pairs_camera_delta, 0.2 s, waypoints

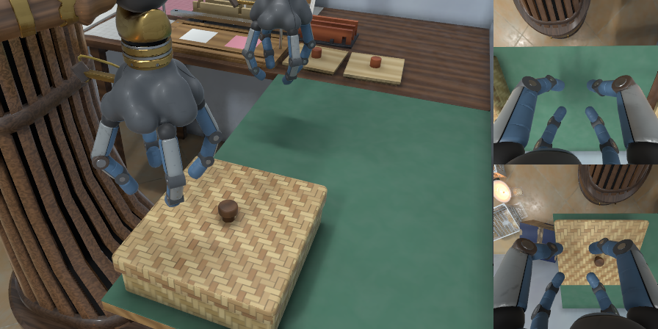R -121 16 693, -1 80 60, 92 -23 32, 74, tips 0 -47 179, 47 0 179, -1 47 178, -47 0 179. L 73 -219 1096, 0 80 59, -38 -55 74, 65, tips 0 43 179, 43 0 179, 0 -42 179, -42 0 179. Base. Camera 648, 0 -80 -60

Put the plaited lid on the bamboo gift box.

R: position x=-35 y=+3 z=-24 rotation rx=+0.1 ry=-0.3 rz=+0.4 thumb thumb_x=+0 thumb_y=+0 thumb_z=+0 index index_x=+0 index_y=+0 index_z=+0 middle middle_x=+0 middle_y=+0 middle_z=+0 ring ring_x=+0 ring_y=+0 ring_z=+0 | L: position x=+0 y=+0 z=+0 rotation rx=+0.1 ry=+0.0 rz=+0.0 grip=+1 thumb thumb_x=+0 thumb_y=+0 thumb_z=+0 index index_x=+0 index_y=+0 index_z=+0 middle middle_x=+0 middle_y=+0 middle_z=+0 ring ring_x=+0 ring_y=+0 ring_z=+0 | base forward=+0 left=+0 turn_left=+0.0
